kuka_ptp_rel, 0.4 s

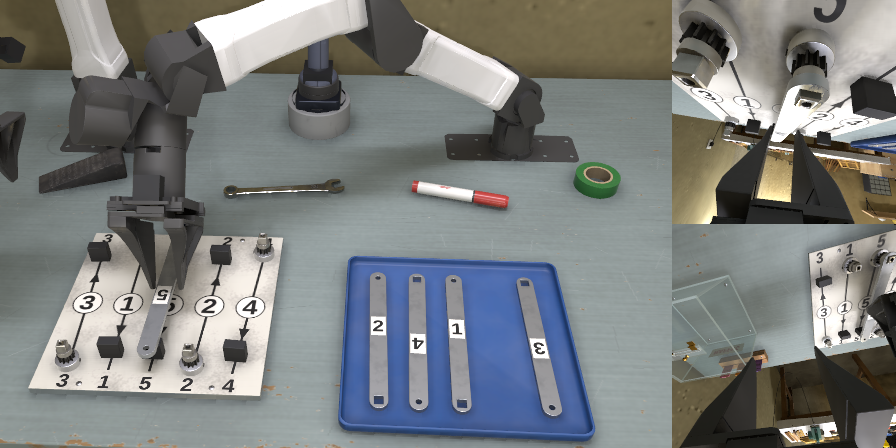R joints -10 6 87 73 87 -8, 369 -352 991, 26 0 -97, 2 100 1, 75. L joints 60 57 43 55 127 52, 408 -152 866, 69 1 -72, -1 100 1, 30. Camera 992 74 1468, -75 -4 -66, -4 100 -1

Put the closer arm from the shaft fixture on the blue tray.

L: PTP_REL {A1 -0.13, A2 0.19, A3 -0.29, A4 -0.12, A5 -0.25, A6 -0.12}
L: GRIP(9.6)
